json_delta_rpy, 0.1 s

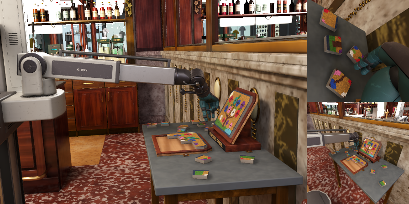R 818 -13 71, 12 -10 -99, 60 80 0, 64, tips 15 8 122, 24 87 123, 6 87 123, -9 31 78, -18 32 70. Base. Camera 312 -1484 410, 16 97 -16, 98 -17 -4

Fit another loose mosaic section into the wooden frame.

{"arm": {"position": {"x": 0.5, "y": 6.5, "z": -9.3}, "rotation": {"roll": 0.0, "pitch": 0.0, "yaw": 0.2}, "grip": 0.65, "thumb": {"thumb_x": -0.1, "thumb_y": 3.3, "thumb_z": 0.0}, "middle": {"middle_x": 0.0, "middle_y": -2.6, "middle_z": 0.0}}}
